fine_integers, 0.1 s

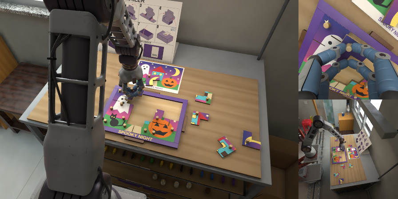R 741 45 953, 0 0 -100, 57 -82 0, 7, tips 19 -10 146, 18 13 146, -18 6 144, -18 -6 144. Base. Camera 156 -192 1677, 60 17 -78, 26 -97 -1
74144,4497,95339,-29933,-9438,-76,693,1864,-980,14586,1842,1313,14568,-1842,562,14426,-1842,-624,14421,0,0,0

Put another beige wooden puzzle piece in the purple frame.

74434,4111,95003,-29974,-9469,-109,0,1864,-129,14184,1842,193,14076,-1842,-230,14055,-1842,177,14052,2,4,0
